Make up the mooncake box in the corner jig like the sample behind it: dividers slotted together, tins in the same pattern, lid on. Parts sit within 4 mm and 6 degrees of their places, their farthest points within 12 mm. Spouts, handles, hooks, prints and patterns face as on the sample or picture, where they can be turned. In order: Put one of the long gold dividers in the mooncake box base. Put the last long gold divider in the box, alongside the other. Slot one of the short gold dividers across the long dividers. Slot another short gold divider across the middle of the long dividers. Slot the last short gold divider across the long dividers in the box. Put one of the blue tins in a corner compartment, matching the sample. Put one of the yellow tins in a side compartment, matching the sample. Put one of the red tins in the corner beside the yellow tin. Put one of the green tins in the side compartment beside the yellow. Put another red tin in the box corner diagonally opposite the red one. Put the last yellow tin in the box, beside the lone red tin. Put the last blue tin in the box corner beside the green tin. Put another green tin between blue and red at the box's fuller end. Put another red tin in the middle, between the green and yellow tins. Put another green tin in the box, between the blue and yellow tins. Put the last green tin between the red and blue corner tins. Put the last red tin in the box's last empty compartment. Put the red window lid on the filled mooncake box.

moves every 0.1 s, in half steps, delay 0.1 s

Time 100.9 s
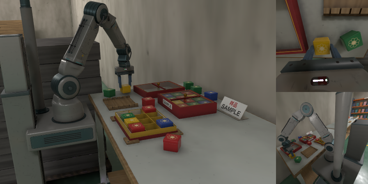C515 R474597637500600500408500460053e444485571

R535474394499502501500
R536478390497502500500
R536480387499504499500
R535480386500504500500
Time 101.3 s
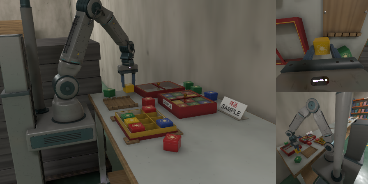C515 R481592616500600500408500462053e437479559

R538480386
R538482386499502501500
R536484387499504499500
R536486387499504499500
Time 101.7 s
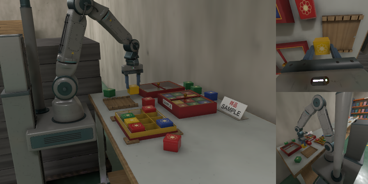C515 R488588592499600500407500464053e430476551

R538486386
R537486385499502501500
R537488385500504500500
R536490387
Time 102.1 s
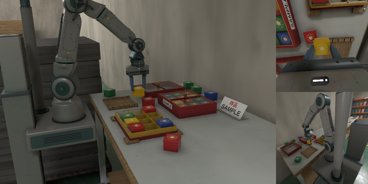C515 R495585569500600500406500466053e427475546

R536490387499504499500
R538492386
R537494385
R536498387499502501500
